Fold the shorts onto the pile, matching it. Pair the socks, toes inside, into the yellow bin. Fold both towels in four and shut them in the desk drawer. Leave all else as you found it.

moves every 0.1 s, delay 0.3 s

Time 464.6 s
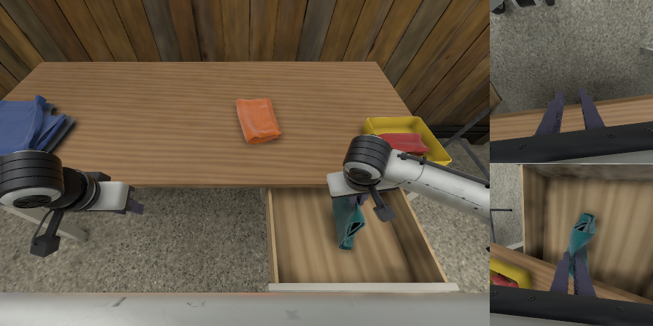C555 R580637311536592512407537500009e620573265 L434627300500597525400500499031e370543247 E500555

R491508500
R496504500
hold
hold
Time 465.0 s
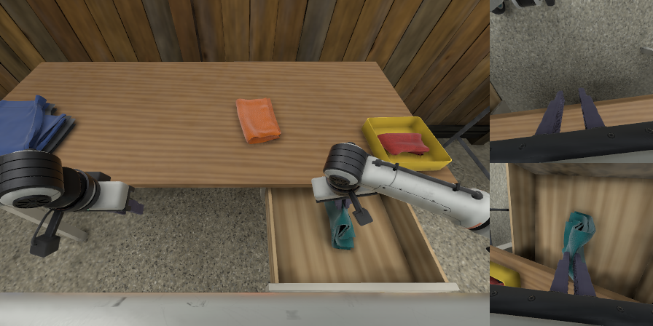C555 R573642311537592512407537500009e615578267 L434627300500597525400500499031e370543247 E500555

hold
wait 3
R496501500
R492504500500500501500
R489508500499500501500
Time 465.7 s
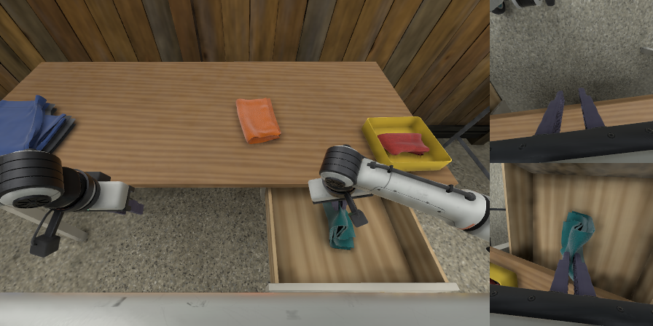C555 R572643311536592512407536500009e614579267 L434627300500597525400500499031e370543247 E500555

R486510500499501502500
R485511500
R485511499500500502500
R485512499500500502500
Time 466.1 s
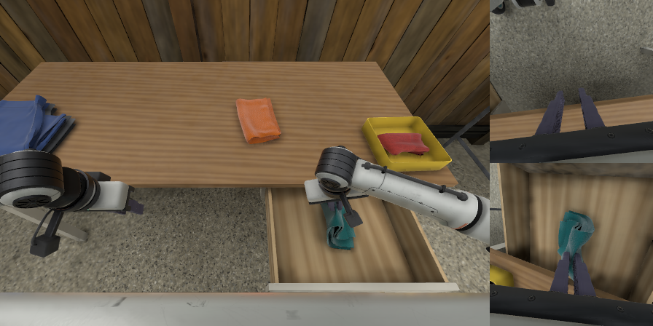C555 R569645311535593512407536500009e612580268 L434627300500597525400500499031e370543248 E500555

R485512499499500502500
R486512499499500502500
R485512500500500503500
R485513500500500504500
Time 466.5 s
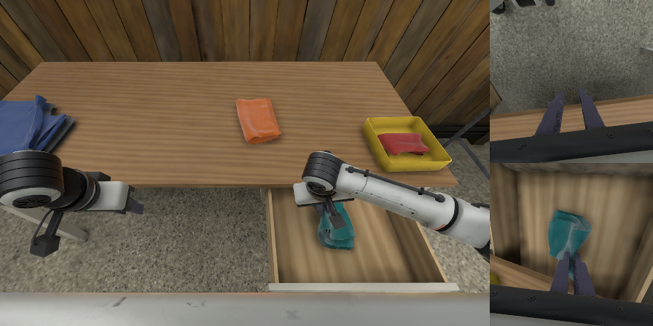C555 R562650311533594511406533501009e607584269 L434627300500597525400500499031e370543248 E500555

R485513499499500505500
R486513499499500505500
R486513500500500505500
R487514500500500505500
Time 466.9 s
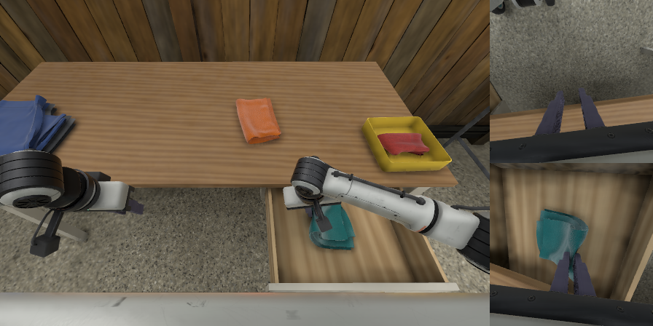C555 R557655310530595510405530500009e603587270 L434627300500597525400500499031e370543247 E500555

R487514500499500505500
R487514500499499505500
R487515500499499506500
R488516499499500506500e498502498
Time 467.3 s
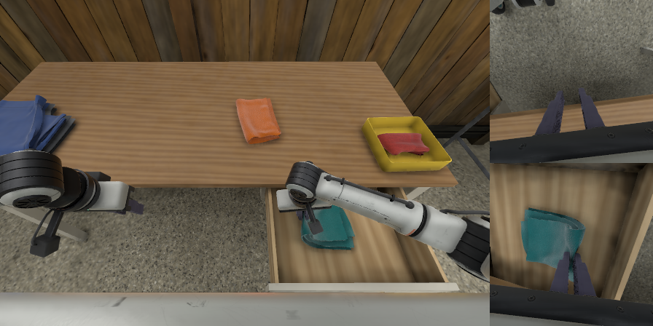C555 R550662310523597509403523500009e600589269 L434627300500597525400500499031e370543247 E500555

R489515499499500506500
R491512500500500505500
R494509500500500504500
R497504500
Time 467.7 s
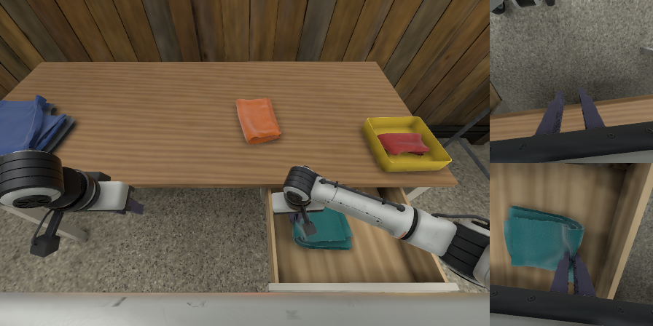C555 R544669310515599507401515499009e598591268 L434627300500597525400500499031e370543248 E500555

hold
hold
hold
R500502500499500500510
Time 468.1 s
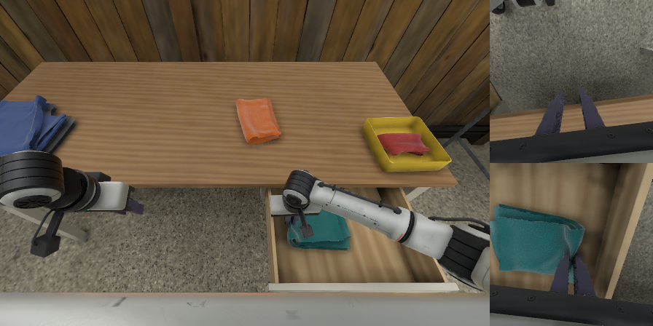C555 R541673310510599506400510499009e598592267 L434627300500597525400500499031e370543248 E500555

R499503500499500501515
hold
R499500500500500502519
R498499500
R498498500
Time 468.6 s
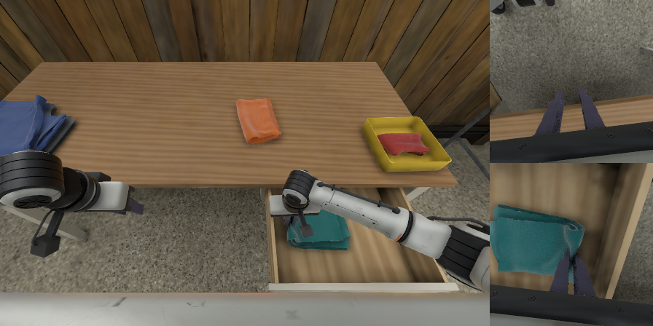C555 R541674310509599505400509499009e597592267 L434627300500597525400500499031e370543247 E500555

R499492500500500501500
R500486500
R501480499
R503477498500500500505
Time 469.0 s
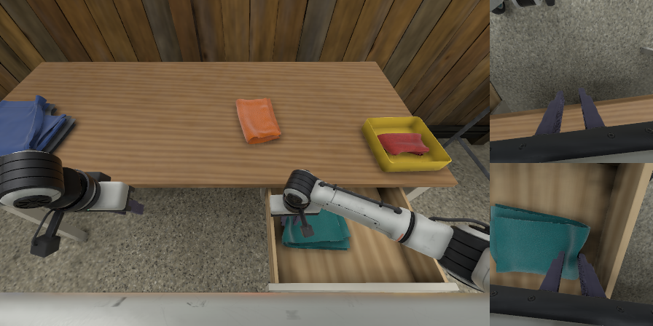C555 R541673310508600505400508499028e598592267 L434627300500597525400500499031e370543248 E500555

R505484496
R507493493501500500514
R511496489502500501500
R514495486502499501516
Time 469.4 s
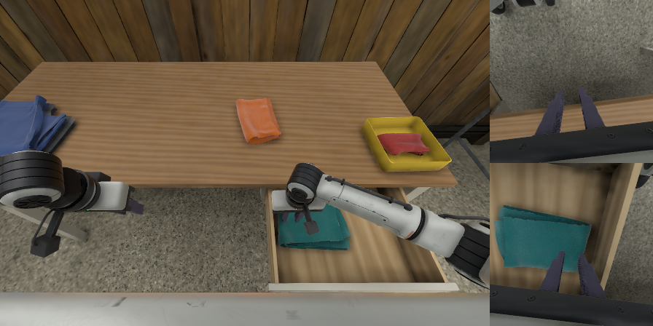C555 R541666310507600506400507499028e601590267 L434627300500597525400500499031e370543248 E500555

R515496485502499501500
R515497485502500502509
R515498484502500502500
R515499484502500501509
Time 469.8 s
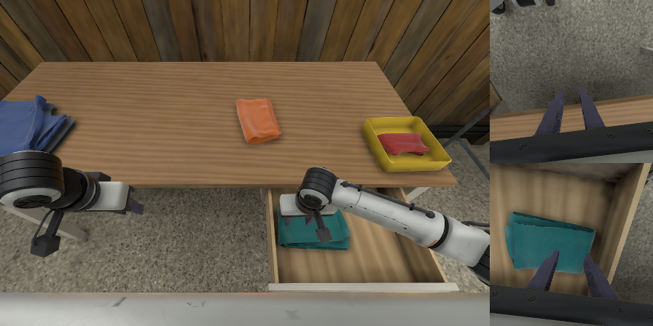C555 R545662306506600508400506499051e607589263 L434627300500597525400500499031e370543247 E500555

R515500483501500501500
R514501483501500501508
R514503483501500501500
R514505483500500501508
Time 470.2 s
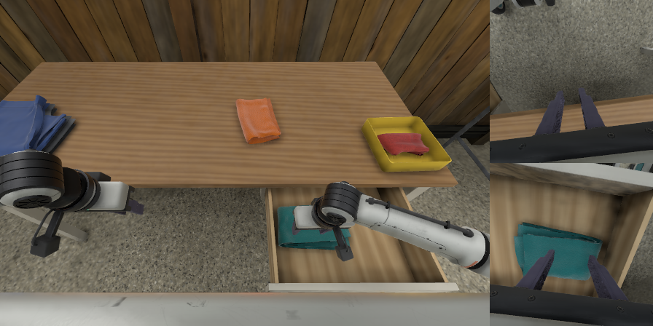C555 R552661298503599512400503498070e616585255 L434627300500597525400500499031e370543248 E500555

R514506483500500501500
R513506484501500501504e514487488
R511505487501500501500
R507504491
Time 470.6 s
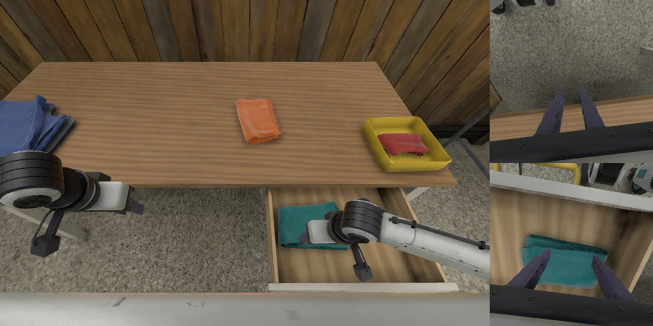C555 R559662290501599513400502498086e624581248 L434627300500597525400500499031e370543247 E500555

R503502495
R502501499500500500500
hold
hold
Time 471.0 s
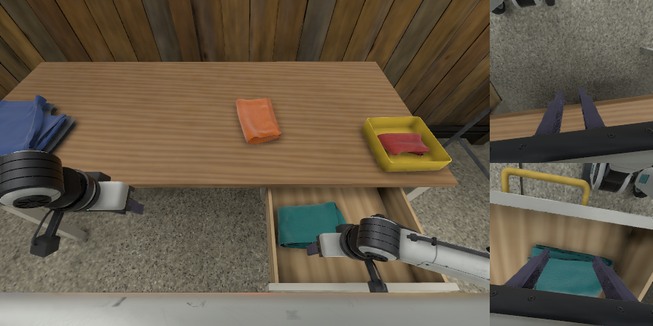C555 R563664285500599514400500498090e628576243 L434627300500597525400500499031e370543248 E500555

R499504500499500500500
R498508500497500500505
R498513501495500500500
R498516501494500500508
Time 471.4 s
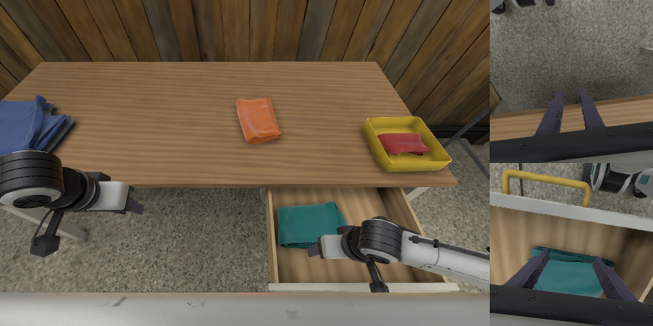C555 R564665284500599514400500498090e629576243 L434627300500597525400500499031e370543247 E500555

R497518500494500500500
R497517499494500500500
R498513499495500500500
R499509500496500500500
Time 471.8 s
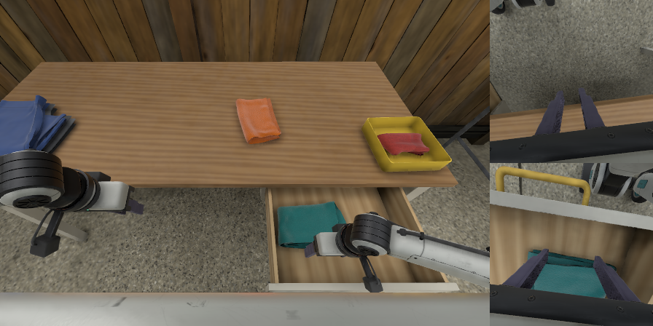C555 R563670284500600508400500498098e626579245 L434627300500597525400500499031e370543247 E500555

R499505500
R500502500499500500503
hold
hold
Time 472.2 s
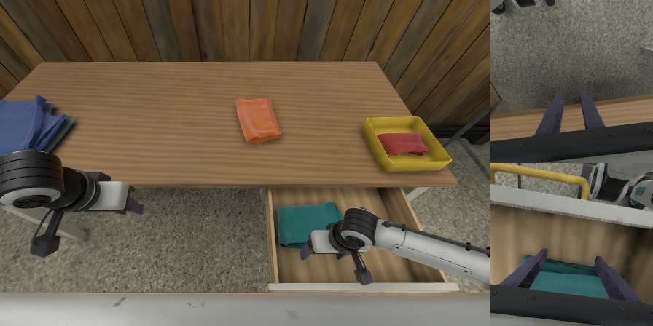C555 R562676284500600500400500498098e622583247 L434627300500597525400500499031e370543247 E500555

hold
hold
hold
R500501500
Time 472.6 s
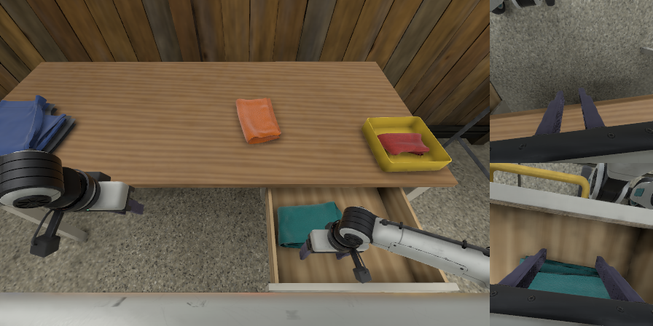C555 R562677284500600499400500498101e622583248 L434627300500597525400500499031e370543248 E500555

R500503500
R500504500
R500504500
R500504500
R500505500
R500505500
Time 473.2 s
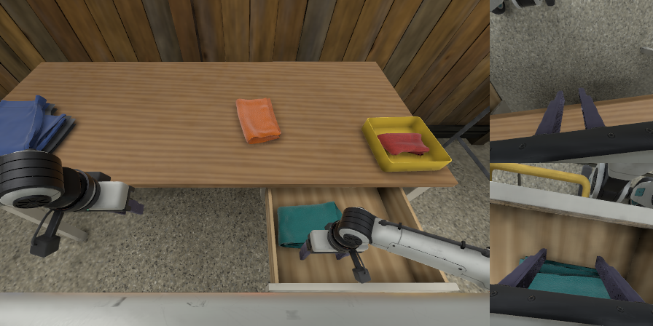C555 R562678284500600499400500498101e622583248 L434627300500597525400500499031e370543247 E500555

R500504500
R500504499
R500504499
R500505500
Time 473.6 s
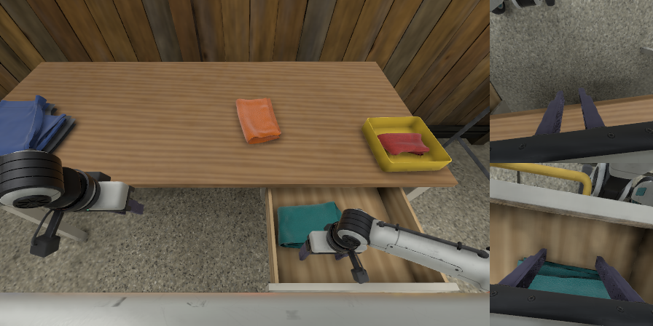C555 R562680284500600499400500498101e621584247 L434627300500597525400500499031e370543247 E500555

R500505500
R500504500
R500504500
R500504500
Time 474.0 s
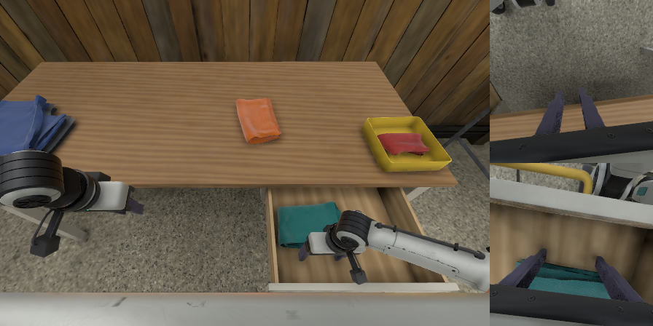C555 R562682284500600499400500498101e620585247 L434627300500597525400500499031e370543248 E500555

hold
hold
hold
hold
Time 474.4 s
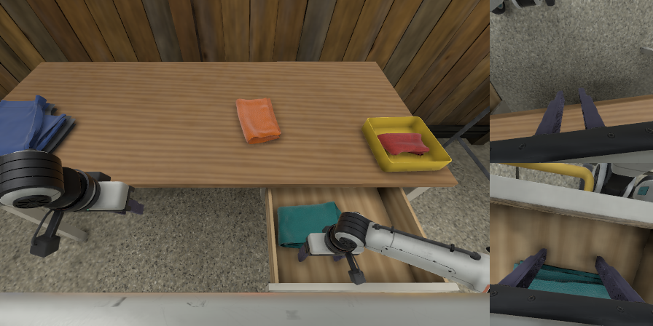C555 R562684284500600499400500498101e620586247 L434627300500597525400500499031e370543247 E500555

R500502500501500500500
R500503501
R500503501
R500500500
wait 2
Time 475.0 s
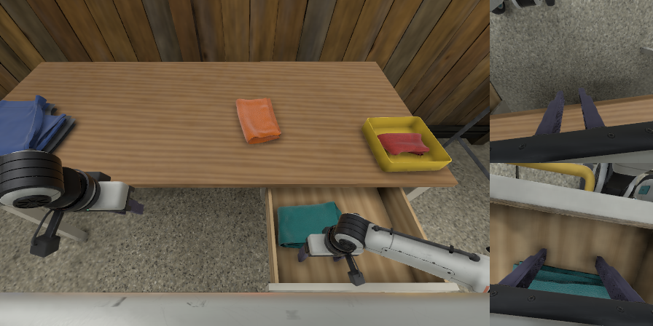C555 R562684284500600500400500498101e620586247 L434627300500597525400500499031e370543248 E500555

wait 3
R499499503
R499499507499500500500
R500499510
R500499512
R500499513
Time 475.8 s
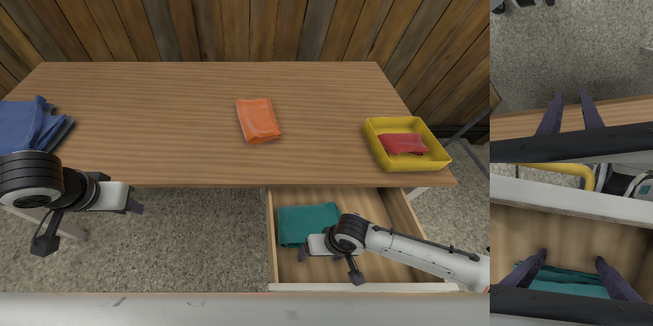C555 R562684285500600500400500498101e620586247 L434627300500597525400500499031e370543248 E500555

R500500513500500500497
R500500513500500500496
R500500514500500501509
R500500514
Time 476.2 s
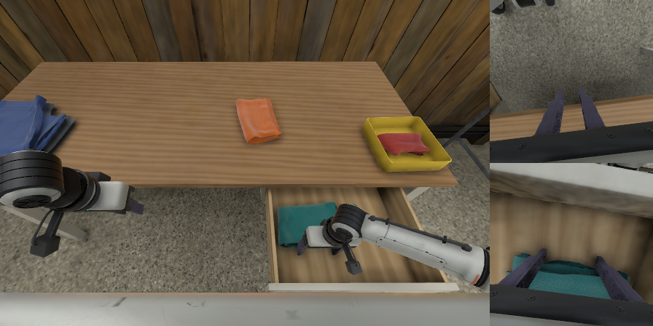C555 R562684290500600499400500498101e618587250 L434627300500597525400500499031e370543248 E500555

R499500513
R500500513
R500500513
R500500513
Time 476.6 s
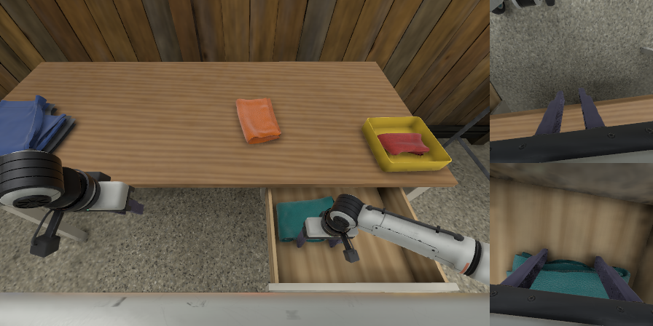C555 R562684296499600498400499498097e616587253 L434627300500597525400500499031e370543247 E500555

R500500513
R500499511
R500500508
hold
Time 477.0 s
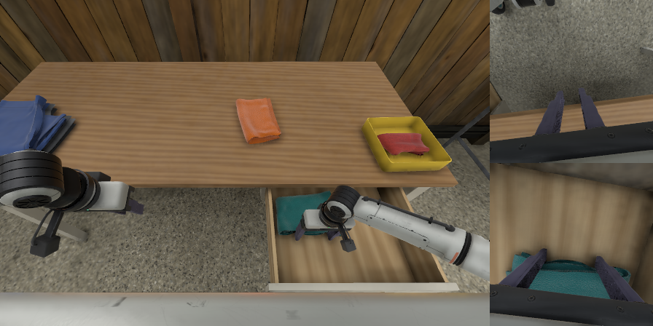C555 R562684301499600498400499498100e614588256 L434627300500597525400500499031e370543248 E500555

hold
hold
R500496492501500499500
R500489484502501499492
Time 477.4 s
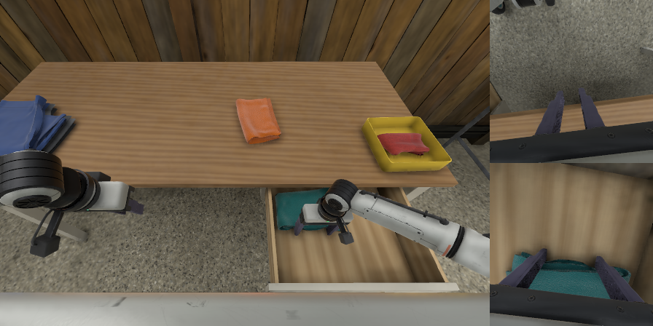C555 R562684305499600498400499498100e612588257 L434627300500597525400500499031e370543247 E500555

R499475488503504499500
R498461496502507500500
R496455499501508500500
R495455500501508500492e509487505
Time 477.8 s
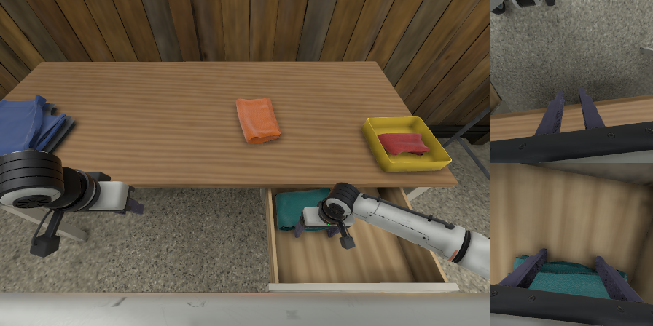C555 R562681301500600500400500499100e615587255 L434627300500597525400500499031e370543247 E500555

R493457503501511501500e506489506
R492459508502515502492e502493507
R490462514502517502500e497496511
R489464520502517502492
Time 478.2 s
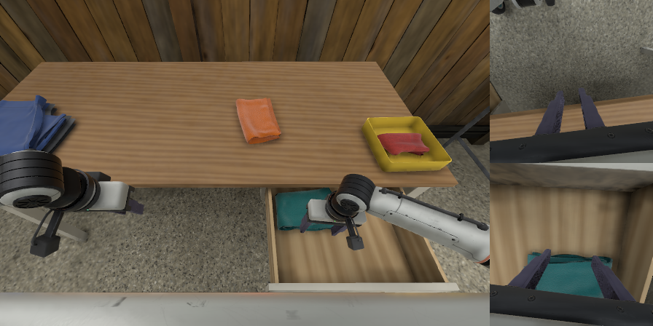C555 R560663300500600504401500510084e620582255 L434627300500597525400500499031e370543248 E500555

R488468525502517503500
R487472528502517503492
R486478530501517502500
R485484530501517503497
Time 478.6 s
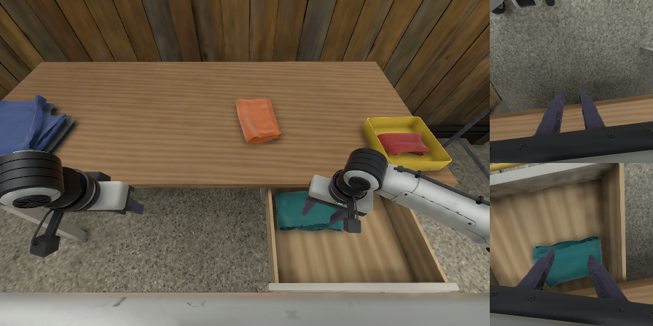C555 R556645306499600507406496534068e619580259 L434627301500597525400500499031e370543248 E500555

R482488530501517504500
R480490531501517504500
R478491534501517504500
R477492536501517504496
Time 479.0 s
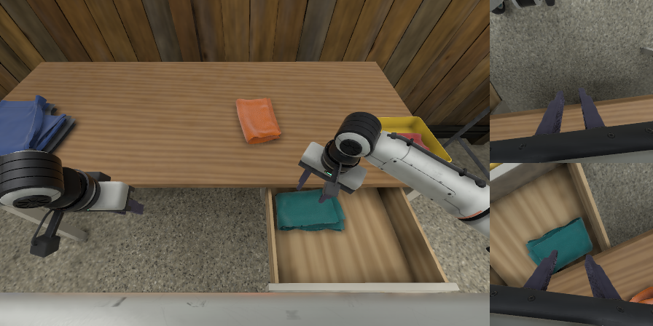C555 R550635319496599510419491558057e611581268 L434627300500597525400500499031e370543247 E500555

R476493538502517504500
R476494539502517504500
R477495541502517504500
R478496541502517504497e469489520
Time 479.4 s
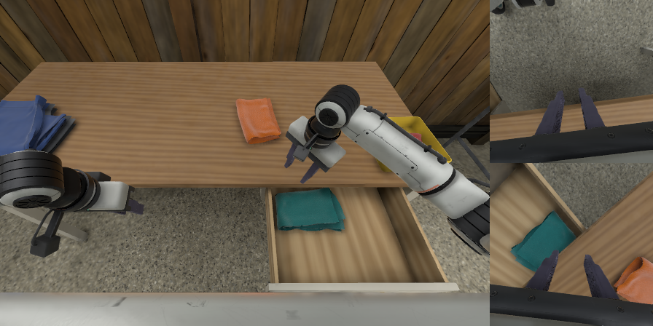C555 R541632332494599511435487575053e599582277 L434627300500597525400500499031e370543248 E500555

R480498542502516504500
R483501543502514504500
R485508542502511503500
R487513541502508502500
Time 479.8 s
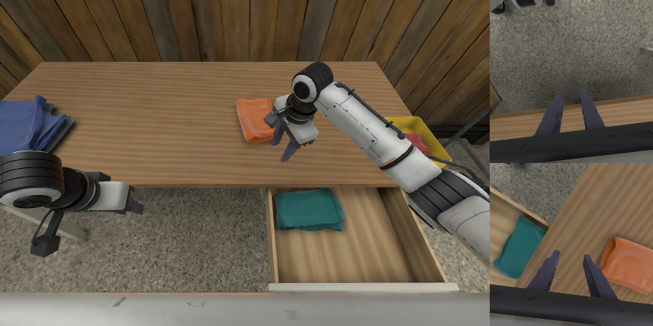C555 R530629351491598515461483591050e584579286 L434627300500597525400500499031e370543248 E500555

R491513534502506501500
R495510525502504501500
R499505514502502501500
hold
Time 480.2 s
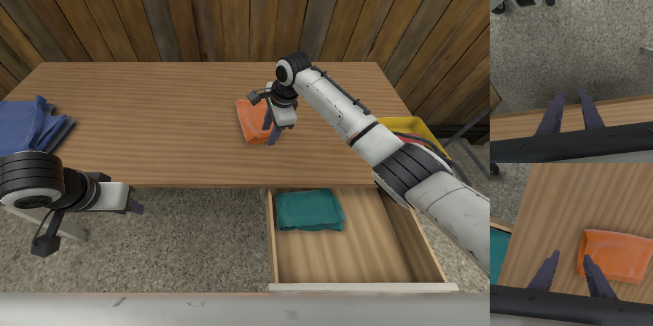C555 R523631367489598517478481596050e568572294 L434627300500597525400500499031e370543248 E500555

R501501501
hold
hold
hold
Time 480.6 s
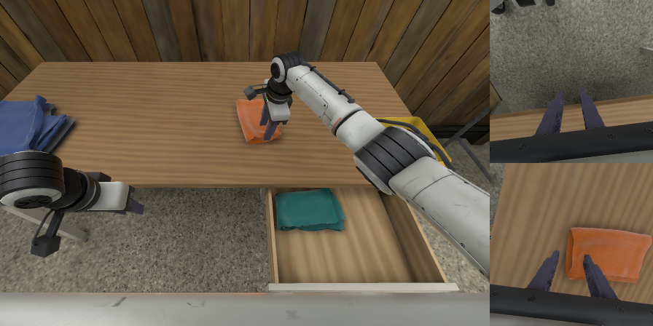C555 R521635376489598518483480597050e561567296 L434627300500597525400500499031e371543248 E500555

L500501500
R500499500e501501502 L500503500e500504500
Re502503502 L500507500e500508500
Re502507502 L500510500e500511500
Re502510502 L500512500e500513500
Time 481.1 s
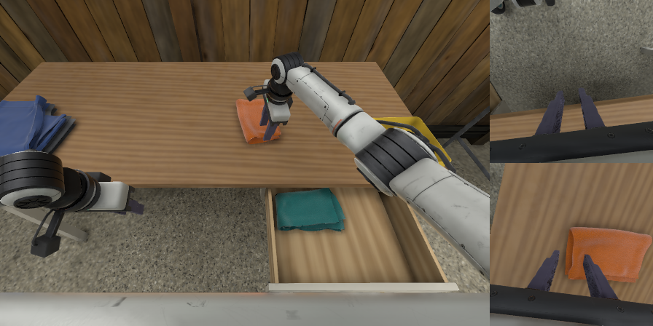C555 R521635376489598519483479596050e561568296 L434627301500597525400500499031e370543248 E500555

Re503511503 L500515500e500515500
Re503511503 L500517500e500516500
R500499500e502510503 L500518501e500517501
Re501510503 L500520500e500517501
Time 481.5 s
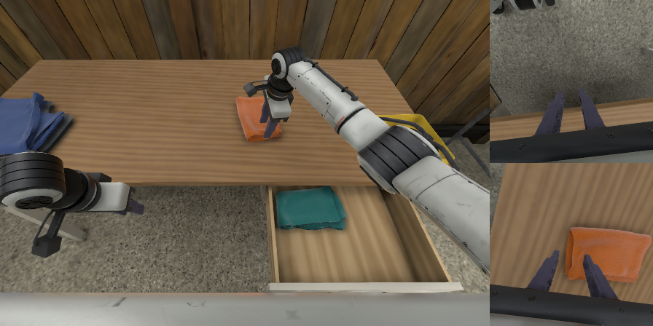C555 R521631376489598519483479596050e562567296 L434628300500597525400500499031e370544248 E500555

Re501510503 L500519500e500517500
Re501510503 L500516500e500516500
R500500500e500510503 L500516500e500516500
Re500509503 L500516500e500516500
